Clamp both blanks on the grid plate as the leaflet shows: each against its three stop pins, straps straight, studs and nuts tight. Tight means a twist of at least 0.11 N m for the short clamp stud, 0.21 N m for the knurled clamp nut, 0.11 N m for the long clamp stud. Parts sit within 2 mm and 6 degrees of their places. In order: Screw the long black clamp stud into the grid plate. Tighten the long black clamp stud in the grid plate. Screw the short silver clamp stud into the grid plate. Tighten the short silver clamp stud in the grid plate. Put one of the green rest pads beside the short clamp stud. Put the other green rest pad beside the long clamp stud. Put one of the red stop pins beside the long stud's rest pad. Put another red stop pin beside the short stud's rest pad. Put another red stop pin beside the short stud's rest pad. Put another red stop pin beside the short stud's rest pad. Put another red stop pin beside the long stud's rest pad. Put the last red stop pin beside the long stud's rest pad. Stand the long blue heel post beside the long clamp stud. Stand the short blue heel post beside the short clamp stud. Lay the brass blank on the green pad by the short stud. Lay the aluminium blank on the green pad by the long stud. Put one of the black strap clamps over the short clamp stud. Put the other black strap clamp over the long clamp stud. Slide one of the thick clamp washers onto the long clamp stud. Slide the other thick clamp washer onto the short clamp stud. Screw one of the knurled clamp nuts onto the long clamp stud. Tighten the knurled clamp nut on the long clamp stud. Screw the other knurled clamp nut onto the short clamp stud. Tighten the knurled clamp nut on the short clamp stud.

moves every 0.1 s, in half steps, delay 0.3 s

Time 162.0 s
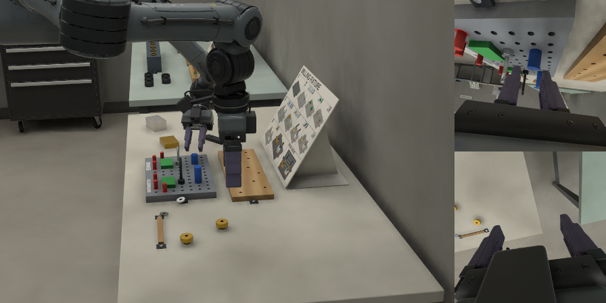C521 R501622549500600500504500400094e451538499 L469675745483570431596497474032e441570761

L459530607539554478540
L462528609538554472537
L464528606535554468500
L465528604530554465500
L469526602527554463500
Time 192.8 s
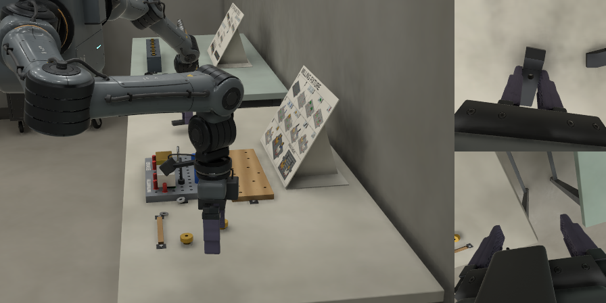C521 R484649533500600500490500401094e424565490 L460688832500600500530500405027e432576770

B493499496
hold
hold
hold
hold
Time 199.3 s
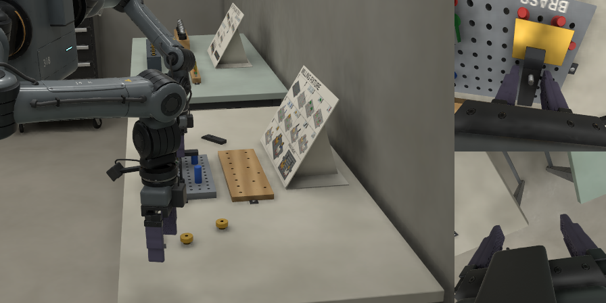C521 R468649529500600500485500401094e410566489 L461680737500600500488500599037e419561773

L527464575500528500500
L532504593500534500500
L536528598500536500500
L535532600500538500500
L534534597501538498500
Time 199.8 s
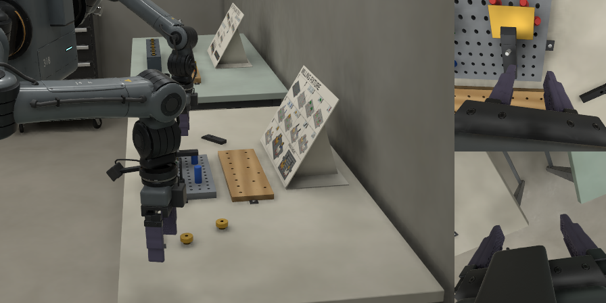C521 R468649529500600500485500401094e410566489 L467669753500600500509500600047e412555775

L535534600501536498500
L535534600502536501500
L536532598503538499500
L536532595501538498500
L531534595500536500500
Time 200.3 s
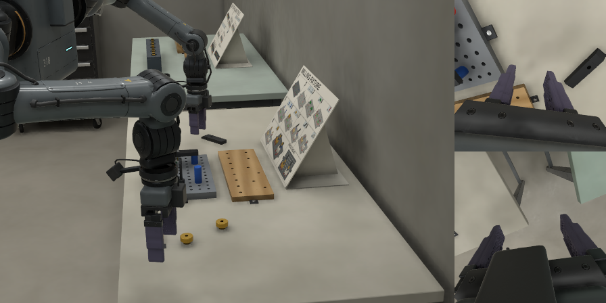C521 R468649529500600500485500401094e410566489 L476679781500600500543501590047e420562773

L528528581503530499500
L523522563503524499500e558542466
L514518540503514499500e544530474
L509514515501506498500e522518485
hold
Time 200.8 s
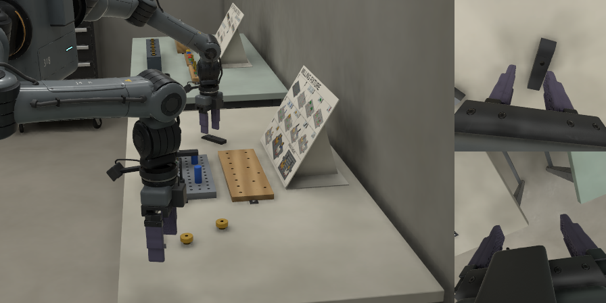C521 R468649529500600500485500401094e410565489 L485687805500600500569500572047e435575766

L500504500
hold
hold
L498514499
L498528499
L499530497
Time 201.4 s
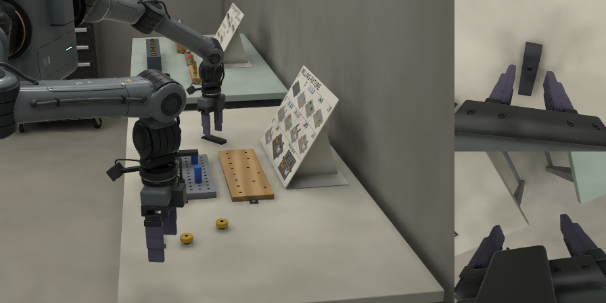C521 R468649529500600500485500401094e410566489 L486689806501600500570500571047e438578764

L501524498
L499514502
L499504502
hold
L501500498500500500460
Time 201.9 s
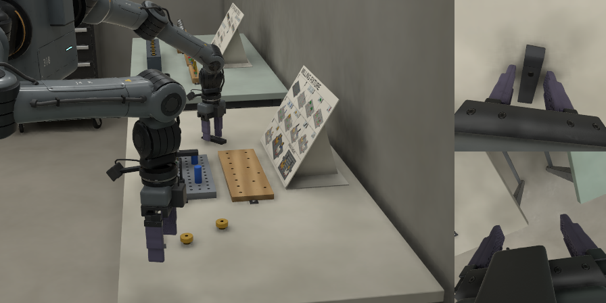C521 R468649529500600500485500401094e410566489 L485695806501600500570500571047e441583760

L501500498500500500460
L500500500500500500460
hold
L500500500500500500460
hold
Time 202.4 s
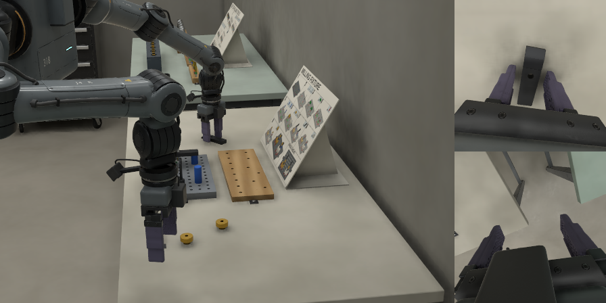C521 R468649529500600500485500401094e410566489 L485695806501600500570499571034e441583760

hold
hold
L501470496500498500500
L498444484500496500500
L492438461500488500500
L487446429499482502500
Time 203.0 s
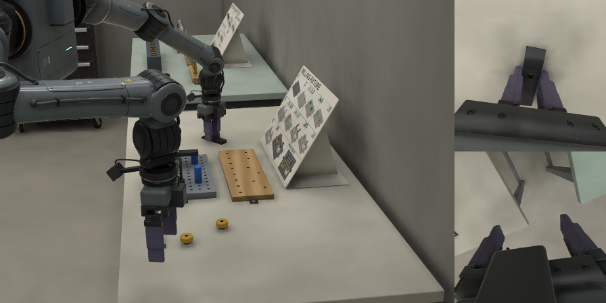C521 R468649528500600500485500401094e410566489 L485691804501600500570499572027e439581762

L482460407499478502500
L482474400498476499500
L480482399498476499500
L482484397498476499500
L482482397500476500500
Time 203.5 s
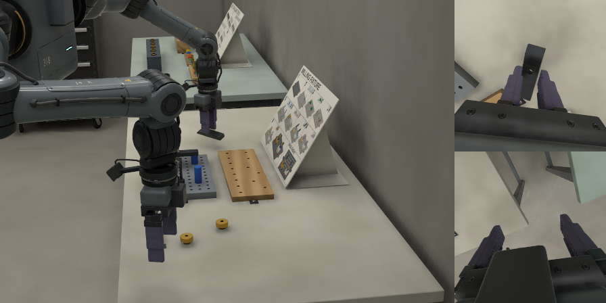C521 R468649529500600500485500401094e410565489 L482680785500600501557499582028e424565772

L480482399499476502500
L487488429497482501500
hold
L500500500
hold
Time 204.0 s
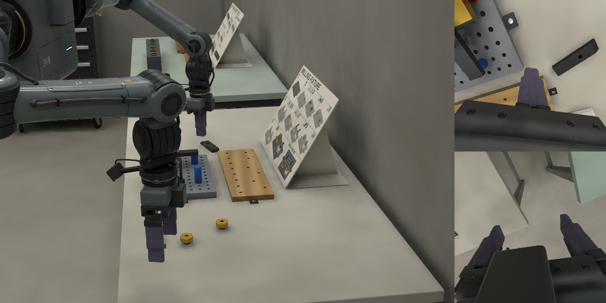C521 R468649528500600500485500401094e410566489 L477675759501600500538499593000e419561773

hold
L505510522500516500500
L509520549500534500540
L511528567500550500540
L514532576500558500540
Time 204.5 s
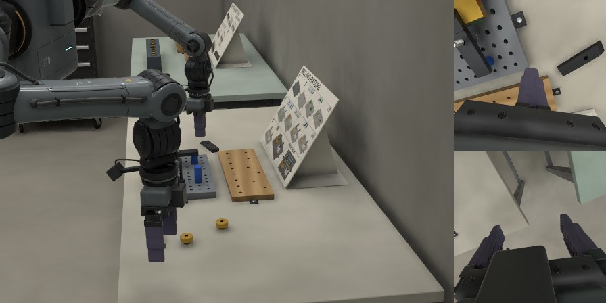C521 R468649529500600500485500401094e410566489 L477677763501600500545500589000e420561773

L516534582500560500540
L517532580502560501540
L514526566502550501540
L509520544501534498500
L503516524501518498500
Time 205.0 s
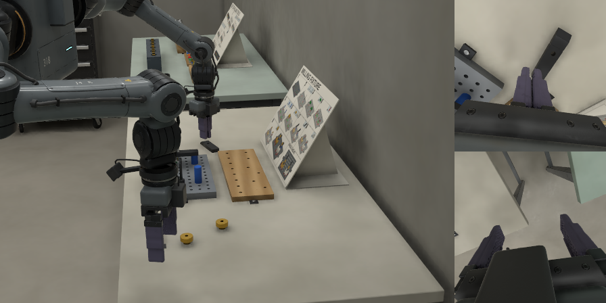C521 R468649529500600500485500401094e410566489 L481685782500600500582500557021e425568771

L500512507
L500506500
L500502500
hold
hold
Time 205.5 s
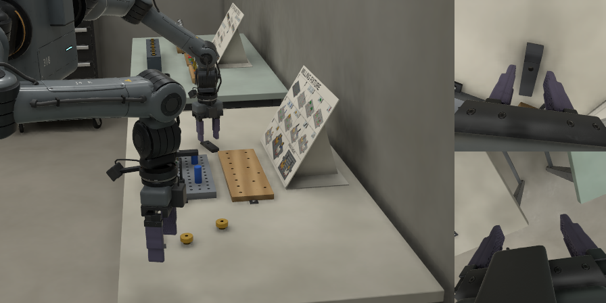C521 R468649529500600500485500401094e410566489 L482689788500600500590500543046e428571769

L500514500
L500528500
L501530498
L500524500
L500514500
hold
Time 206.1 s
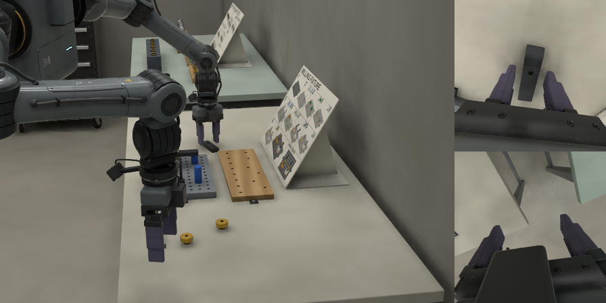C521 R468649529500600500485500401094e410566489 L482694788500600500590500543046e430574768

hold
L500498500500500500460
L500500500500500500460
L500500500500500500460
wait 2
L500500500500500500469
hold
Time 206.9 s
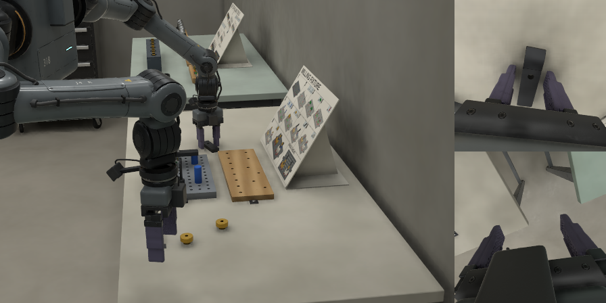C521 R468649529500600500485500401094e410566489 L482695788500600500590500543038e431575767

hold
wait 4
L499472497
L498442492500496500500
L495428471500486500500
L491430444500478500500
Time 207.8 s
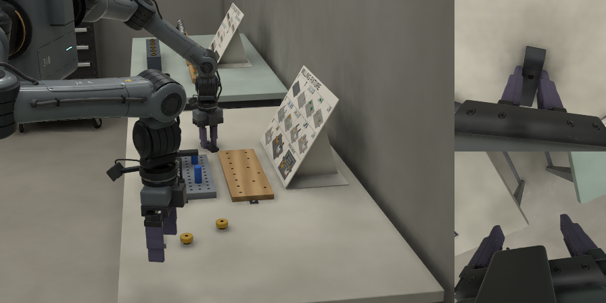C521 R468649528500600500485500401094e410566489 L482691787500600500590500543027e430574768

L486450419500470500500
L482470407497462501500
L483480402497460501500
L482480404500460500500
L481480401500460500500
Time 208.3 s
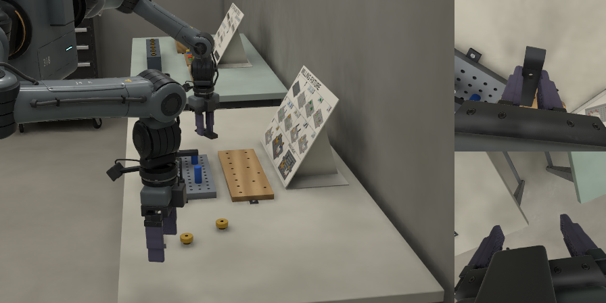C521 R468649529500600500485500401094e410566489 L479678771500600500577500563027e421562773

L482482400497460501500
L483482402497462501500
L483482402500462500500
L483482402500460500500
L481482401499460502500
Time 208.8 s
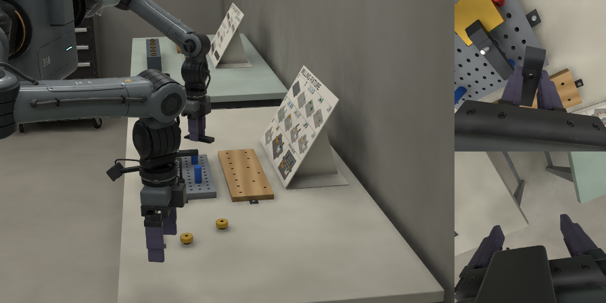C521 R468649529500600500485500401094e410566489 L473672741500600500545500589027e421561773

L483480402499460502500e538522486
L483480402500460500500
L484480404500460500500
L482484407500462500500
L486496426500470500500
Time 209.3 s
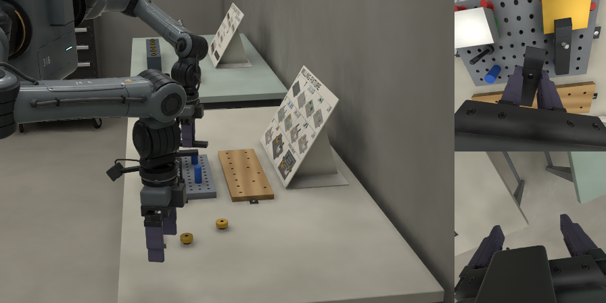C521 R468649529500600500485500401094e410565489 L469668716500600500512500599027e429568770

L491506451498480499500
L495512478
L499512494499498502500
hold
hold
